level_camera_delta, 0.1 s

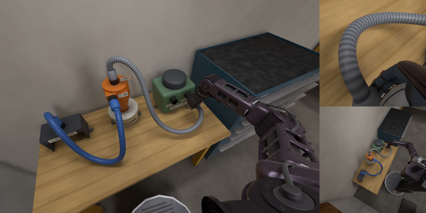R 199 551 478, 31 77 55, -76 55 -35, 33, tips 13 17 104, 17 63 106, 3 64 105, -10 62 102, -23 59 91. Base. Head -15 50. Camera 676, 0 77 64, 100 0 0

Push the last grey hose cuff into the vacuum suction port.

R501500500500500500485t500526492i500483496m500493498r500496499l500500500 B500500500
